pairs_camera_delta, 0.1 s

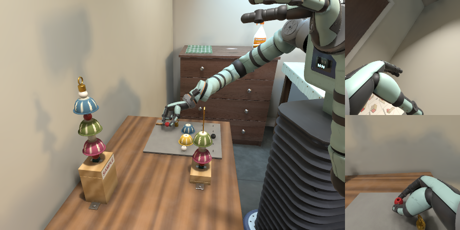R -19 34 918, -31 89 -34, -91 -17 37, 6, tips 12 26 105, 13 53 106, 6 37 58. L 98 -132 277, -98 -8 18, 19 -11 98, 81, tips 13 10 103, 18 -89 104, 3 -90 105. Base. Camera 483, -1 -89 -45

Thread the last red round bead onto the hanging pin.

R: position x=+9 y=-25 z=-40 rotation rx=+0.0 ry=-0.1 rz=+0.0 grip=-6 thumb thumb_x=+0 thumb_y=+8 thumb_z=-2 index index_x=+1 index_y=-7 index_z=-2 middle middle_x=+0 middle_y=+0 middle_z=-1 | L: position x=+0 y=+0 z=+0 thumb thumb_x=+0 thumb_y=+0 thumb_z=+0 middle middle_x=+0 middle_y=+0 middle_z=+0 | base forward=+0 left=+0 turn_left=+0.0
